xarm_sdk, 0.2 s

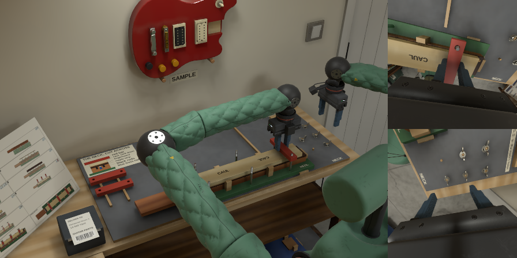R 675 -404 132, 0 0 -100, 100 0 0, 80. L 639 -167 100, 0 0 -100, -1 -100 0, 27. Base. Camera -478 721 1150, 74 -35 -57, -44 -90 -1
right.set_servo_cartesian([674.7, -404.3, 132.2, -180.0, -0.1, 89.8])
right.set_gripper_position(615)
left.set_servo_cartesian([638.7, -167.1, 100.2, 179.9, -0.1, -0.3])
left.set_gripper_position(207)
base.move(0.0, 0.0, 0.0)

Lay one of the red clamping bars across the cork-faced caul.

right.set_servo_cartesian([674.7, -404.5, 132.0, -180.0, 0.0, 89.8])
left.set_servo_cartesian([638.0, -166.8, 93.4, 179.8, -0.2, -0.3])
left.set_gripper_position(2)
base.move(-0.1, 0.0, 0.0)
